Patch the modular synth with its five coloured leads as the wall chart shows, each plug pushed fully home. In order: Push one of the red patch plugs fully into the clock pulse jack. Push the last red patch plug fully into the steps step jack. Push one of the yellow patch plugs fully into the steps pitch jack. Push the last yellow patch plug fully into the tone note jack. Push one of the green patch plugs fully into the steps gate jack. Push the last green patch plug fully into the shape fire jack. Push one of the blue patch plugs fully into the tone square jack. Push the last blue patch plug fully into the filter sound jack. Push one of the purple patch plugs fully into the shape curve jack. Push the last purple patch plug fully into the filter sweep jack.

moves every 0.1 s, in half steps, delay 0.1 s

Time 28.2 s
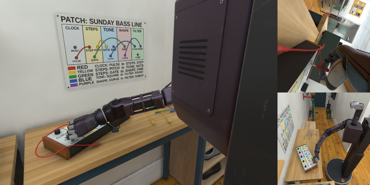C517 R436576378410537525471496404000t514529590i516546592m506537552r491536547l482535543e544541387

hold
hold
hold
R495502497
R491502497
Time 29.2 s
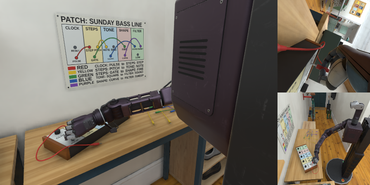C517 R434576378411537525471496404000t513529590i516546592m506537552r491536547l482535543e542541386

Rt505511495
R501504498
R504506499
R504506499
hold
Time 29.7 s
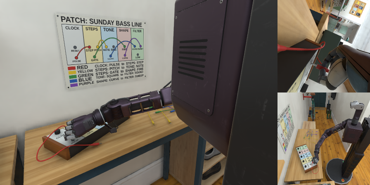C517 R434577378410537525471496404000t514529590i516545592m506537552r491536547l482535543e542541386

hold
hold
hold
hold
R502498499
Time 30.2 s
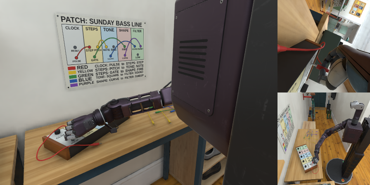C517 R434577378410537525471496404000t514529590i516545592m506537552r491536547l482535543e542541386

R502490499
R502476499501498498500
R504464499t503508496i501493495
R506462498503500495500t501505498i500495497
R508468500503500495500
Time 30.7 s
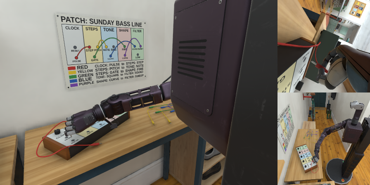C517 R435571378411538525472498404000t517529590i517546592m506537552r491536547l482535543e543534391

R506478500503500495500t500505498
R504486499501500496500i501495497
hold
hold
hold
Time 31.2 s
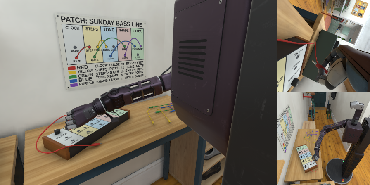C517 R436568378412541526472500404000t517529591i516546592m506537552r491536547l482535543e543529394

hold
hold
hold
hold
R499512498507500502500
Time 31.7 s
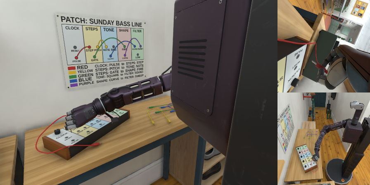C517 R436567378412541526472499404000t517529591i516546592m506537552r491536547l482535543e543529394

R498524501511500503500
R498530501511500503500
R498530501509500503500t499505497
R499524498
R501518498
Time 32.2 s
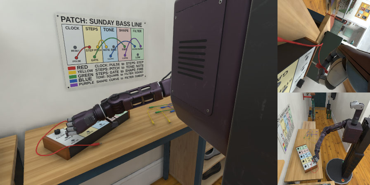C517 R435574378411536529472506404000t516529590i516546592m506537552r491536547l482535543e543534391

R500512500502500499500
R500510500
R499508498
R501508498
R503506497
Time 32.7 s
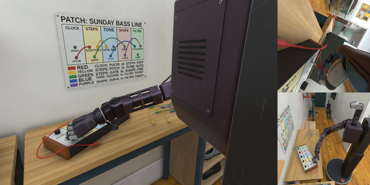C517 R435577378411536529472507404000t515529590i516546592m506537552r491536547l482535543e543536390

R507502496
hold
hold
hold
hold
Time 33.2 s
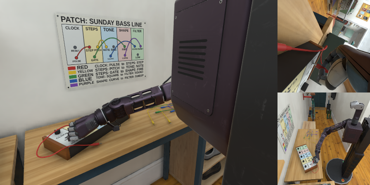C517 R436577378411536529472507404000t515529590i516546592m506537552r491536547l482535543e544536390

hold
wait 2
R500500500t500507497i501494496m500500501
Rt500511495i502490494r500500501l500499501
R500504500t501513494i503488492l500499500
R500508500i503487492
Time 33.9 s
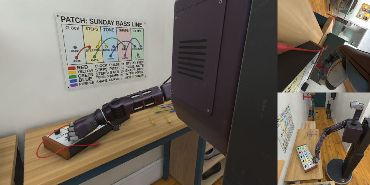C517 R436577378411536529472507404000t515529590i516546592m506537553r491536548l481535543e543537390

R501512502t501514492i503486490r500500499
R501514502t502517490i504484488
R501516502t503519488i505481486m500500499
R503518503t504521486i505480483
R501520504t505523484i506478481
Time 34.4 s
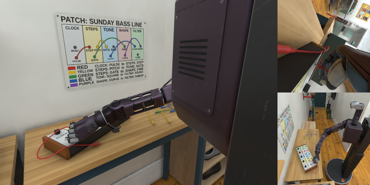C517 R436579378411536529472507404000t513530590i515546592m506537553r491536547l481534543e543539388

R501520504t506524482i506476478
R501518502r500501500
hold
R501512502i506476479
R500506500
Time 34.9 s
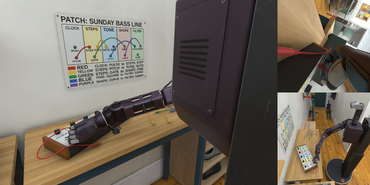C517 R436580378411536529472506404000t512531590i515546592m506537552r491536547l481534543e543540388

hold
hold
R500504500
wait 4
R501510502
R501514502
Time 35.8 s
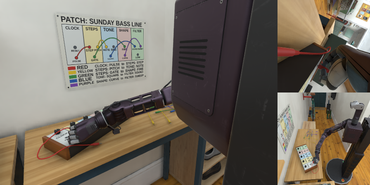C517 R436580378411536529472507404000t512531590i515546592m506537552r491536547l481534543e543540388

R501520504
R501522504
hold
R501518502
R501512502501500496500
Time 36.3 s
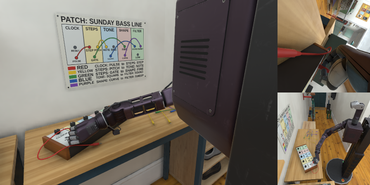C517 R436581378411536529472506404000t511531590i515546592m506537552r491536547l481534543e543541387

R501510502500500494500
hold
R501510502
hold
hold
hold
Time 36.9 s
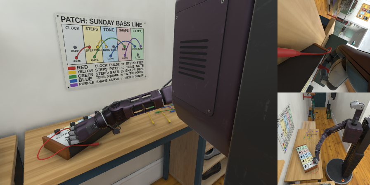C517 R436581378412538528472507404000t512531590i515546593m506537552r491536547l481534543e543539388

Rt504516490i504483488
Rt501503499i501497499
Rt500498500i500502500
Rt500496500i499504500
R498506501t501492500i499509499m500500502r500499501l500500501
Rt502490502i499510499m500499505r500500503l501498502
Rt502496501i499508499m500500506r500499504l501499504
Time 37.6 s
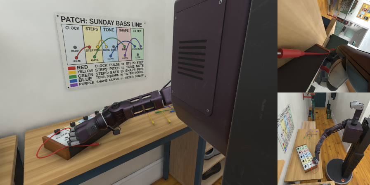C517 R437582379412538529472507404011t512523590i514555592m506537554r492536548l481534544e543540388

Rt502500500i499505499m500500505r500497504
R503498497i500499499m500500505r500498504l500500502
R511494495i500498500r500499504l500500501
R523488493i500497501l500500501
R540480488l500500501
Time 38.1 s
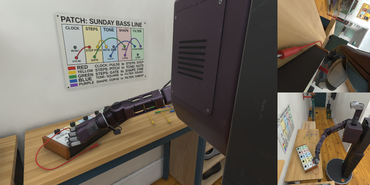C517 R439581378412538529472507404012t514523590i514557592m506537562r492534554l482533547e545538390

R551472489496504495500i500499500r500500501l500500501
R552470499494512485500m500500501l500500501
R543472512489520478500l501500501
R530480518489520476500l501500501
R522486517490516480500
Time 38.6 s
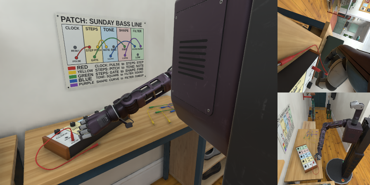C517 R450575379421550536462505408011t514523590i514556592m506537562r492534555l482533549e549518401

R512490511494512485500l500500501
R507494508495508491500
hold
hold
hold
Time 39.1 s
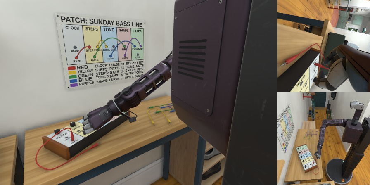C517 R453574381427557538456505410011t514523590i514556592m506537562r492534555l482533550e547510401

R498504499502500499500t501505500i501495500
R496510501503504497500
R495518506505508496500i501495500
R495526510505510496500t500502500i500495500e485508492
R493530512505512496500i500495500e487514491
R493530512505510494500t500499500i501495500e485514490
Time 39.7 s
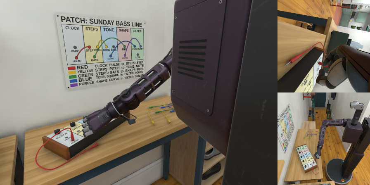C517 R452578383431558544452508413002t515528590i515549592m506537562r492534555l482533550e544511400

R494532508505508494500t500496500i501495500e486522489
R495538504t500499500i500499500
R498542501502502499500t500504499i500498498m500500499r500500499
R498540501t500504500i500498499m499500500r500501500
R498534501t500505500r500500501
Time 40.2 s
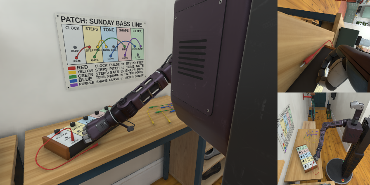C517 R451588385435558548448512415000t515528590i516544591m506537562r492534555l482533550e542520397

R498528499t500504501r500500501e505536490
R499522498t500504500e508528493
R502516499t500504500i500499500e507520496
R503508497t500501499i500499500e506512498
R507502496t501504497i501496498m500500499r500500498l500500499e509506502
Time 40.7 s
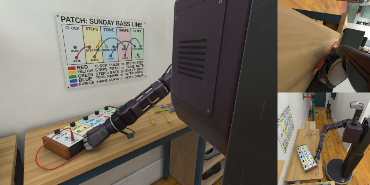C517 R450594386435558548448512415000t515533591i516543591m505536562r492534556l482533550e544526395

R516500491t501509495i502491495m500500497l500500498e514504506
R524500489t501511494i502490493r500500497l501500498e522504510
R530500487m500500497l501500498e526506511
R529500485t502511494i502490494m500500497r500500498l501501498e530508510
R529500485r500500498e529510508
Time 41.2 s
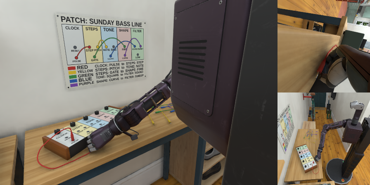C517 R456594383435558549448512416000t514534590i516542591m505536559r492534553l482533547e549527397

R525500486m500500497r500500498l500500498e527508507
R520500490i502490493r500500498l500500498
R513500494m500500498r500500498
Rm500500498r500500498l500500498
R501500498r500501498l500501498
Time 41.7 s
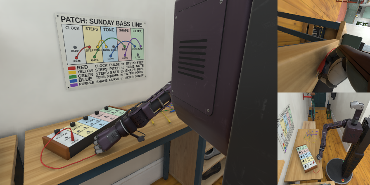C517 R461594381435558548448512415000t514534590i516542591m505537555r492534550l482534545e553529398

Rm500501498
Rr500501499
Rr499501499
hold
R499498498
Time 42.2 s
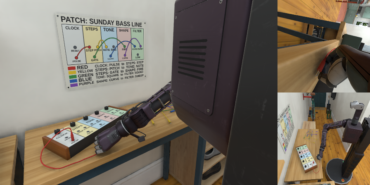C517 R461594381435558548448512415000t514534590i516542591m505538553r492535548l482535543e554529399

R498486501499500498500t501507495i501495495m500500502r500500501l500500501
R496470501496502495500t500498499i499505499m500499506r500499503l501498502
R494450502488502487500t500490500i498513500m500500505r500499506l501498505
R492438502479502477500t500488501i497513501m500499507l500499506
R492438502472502471500t500491501m500500505l500500504
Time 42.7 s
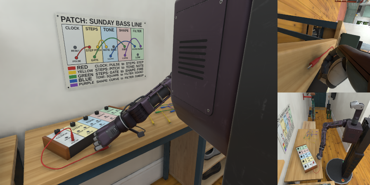C517 R460587381439565546448510415002t515529590i516550591m505537558r491534552l482533547e548514401

R492446502469504467500m500499503r500500502l500500502
R492452502469504467500m500500501r500500502l500500501
R492460502470502469500
R493468504475502472500
R495474504481500477500e457458461
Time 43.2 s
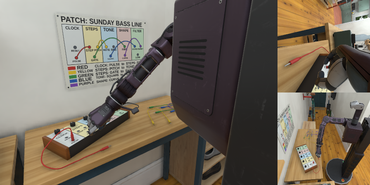C517 R459575382460588527447502415011t515523591i514556591m505536562r491534555l482533550e532487392

R498482501485500484500e476478476
R500490500490500488500e488494489
R500496500e494500495
hold
R499498498500500500500
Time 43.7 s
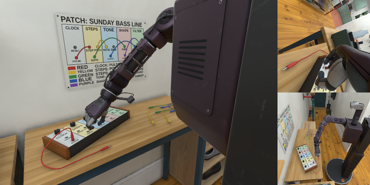C517 R459572382471594518447500415011t515523591i514556591m505536562r491534555l482533550e529484389

hold
hold
R502498499
R502490499e500490500
R500476500e500476500
R499464498e500464500
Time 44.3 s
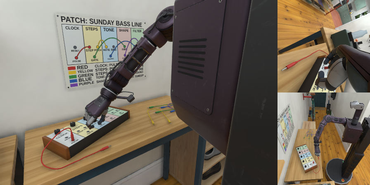C517 R459571382471594518447500415011t515523591i514556591m505536562r491534555l482533550e529483389

R499454498e500454500
R501444498e502446499
R501446498e502448499
R499454498e500456500
R499458498e500458500
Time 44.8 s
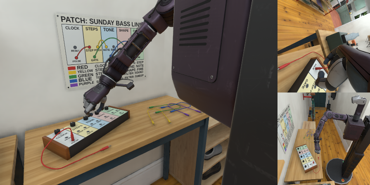C517 R459557382471594518447500415011t515523591i514556591m505536562r491534555l482533550e529470389

R499456498e500456500
R501456498e500456500
R499454498e500456500
R499456498e500456500
R499456498e500456500
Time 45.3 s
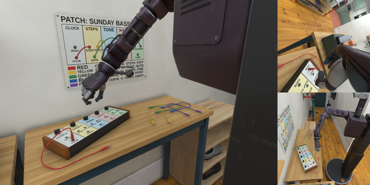C517 R459546382471594518447500415011t515523591i514556591m505536562r491534555l482533550e529458389

R502456499e500456500
R501458498e500458500
R499458498e500458500
R499458498e500460500
R499464498e500464500
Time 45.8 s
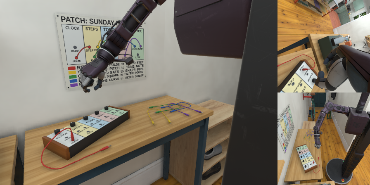C517 R459535382471594518447500415011t515523591i514556591m505536562r491534555l482533550e529447389

R501476498e499474502
hold
hold
hold
hold
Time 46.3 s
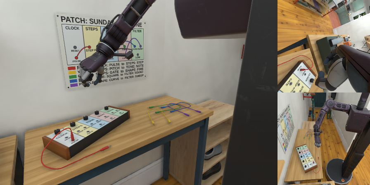C517 R459532382471594518447500415011t515523591i514556591m505536562r491534555l482533550e529444389

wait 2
B501500505
B502499514
B503498523
B504498532
B506498541
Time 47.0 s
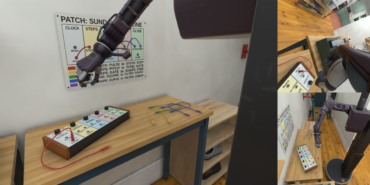C517 R456532379470594517452500413011t515523591i514556591m505536562r491534555l482533550e524444389

B507497548
B507497556
B508497563
B509497568
B510496573
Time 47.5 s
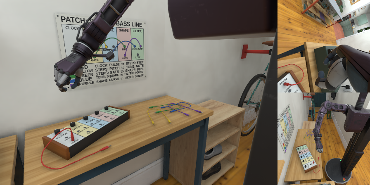C517 R443532364467594510470500405011t515523591i514556591m505536562r491534555l482533550e506444388

B511496577
B512495581
B511495582
B511496583
B512496584
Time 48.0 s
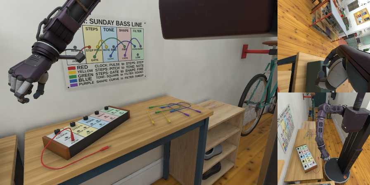C517 R429532339466594500499500400011t515523591i514556591m505536562r491534555l482533550e483444379

B512496582
B511496580
B510496576
B510496572
B509496569
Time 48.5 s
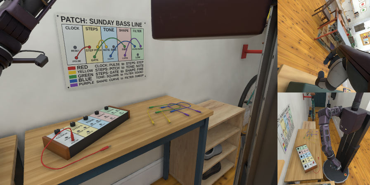C517 R424532310467594490528500404011t515523591i514556591m505536562r491534555l482533550e464444365

B508497562
B508497555
B507497547
B505498539
B504499531
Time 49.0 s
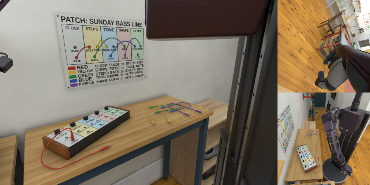C517 R425532289470594484548500412011t515523591i514556591m505536562r491534555l482533550e453444352

B503499522
B502499513
hold
hold
hold
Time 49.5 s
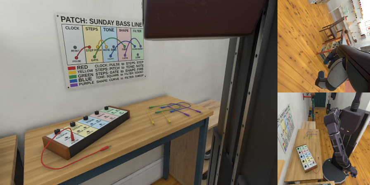C517 R427532284471594482553500415011t515523591i514556591m505536562r491534555l482533550e451444349

hold
hold
R502500501
R504504513499498496500
R509508529497494490500e489518533
R512516549496492487500e484530559
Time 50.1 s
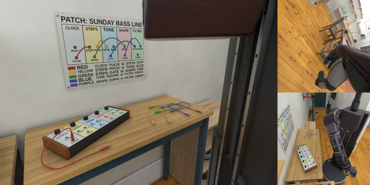C517 R427533285473594481553499415011t515523591i514556591m505536562r491534555l482533550e451445352

R518526568497490482500e484542578
R525538591500488479500e486556594
R531550612503488476500e494564606
R537560631507488475500
R546572647512488476500
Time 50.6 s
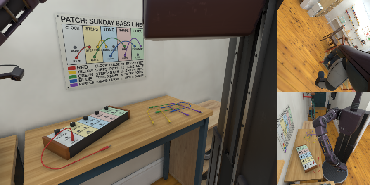C517 R433542307491597479560488421011t515523591i514556591m505536562r491534555l482533550e448458376

R556580661517490478500
R564584667523492481500e549600638
R570582665528492481500e571610648
R570582671535496485500e577594625
R568568653534496488500e565554585
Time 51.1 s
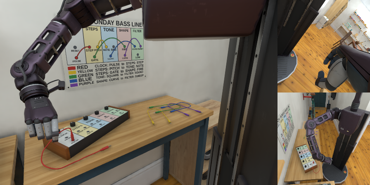C517 R449562348510599495564490423011t515523591i514556591m505536562r491534555l482533550e461478405

R559548614528496490500e548534555
R545534582522498491500e537522539
R529520550515498495500e524512524
hold
R503500503
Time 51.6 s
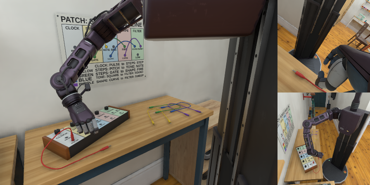C517 R461572373517597514564500424011t515523591i514556591m505536562r491534555l482533550e469484415

hold
hold
hold
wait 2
R501500496
hold
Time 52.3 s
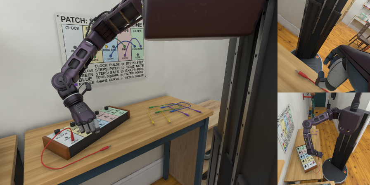C517 R461572373517597515565500424011t515523591i514556591m505536562r491534555l482533550e469483414

hold
hold
R504512501
R510530505500502500500
R515550510
R519562513500502500500
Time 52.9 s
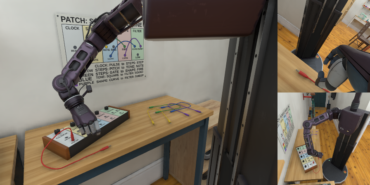C517 R462576374517597514564500423011t515523591i514556591m505536562r491534555l482533550e470487414

R520568513500502500500
R518566511
R515558510501502502500
R511546507
R507532504
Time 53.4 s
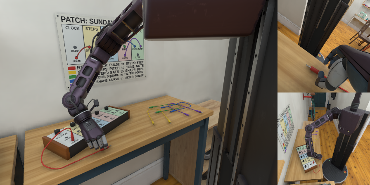C517 R466592377518597514563500422011t515523591i514556591m505536562r491534555l482533550e474498409

R504518499
hold
hold
R502502499
hold
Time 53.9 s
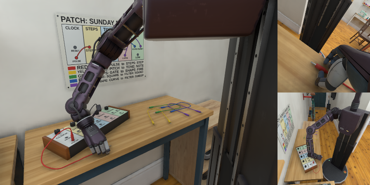C517 R467596377517598514563500422011t515523590i514556591m505536562r491534555l482533550e474500408

Rt499500501
Rt499505501i500496501
hold
Rt500504500i501495500
Ri501495500
Rt500501500i500495500
Rt500497500i500495500
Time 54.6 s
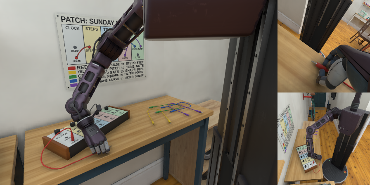C517 R467596377517598514563500422003t515527590i515550591m505536562r491534555l482533550e474500408

Ri500495500
Rt500499500i500499500
R500500500t501504499i501497498m500500499r500500499l501500499
Rt501509497i501494496m500500498r500500497l501500498
Rt501510496i502492495m500500497
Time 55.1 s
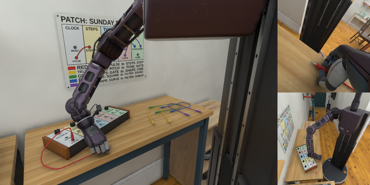C517 R467596377517598514563500422002t515527590i516546591m505536561r491534555l482533550e474500408

Rt500506498i501494497m500500497l501500498
R509498502503502497500t500503500i500496499m500500497r500500498l500500498
R516496506506500492500m500500497r500500498
R529496512512500486500r500500498l500500498
R538498514517500478500t501504498m500500497r500500498
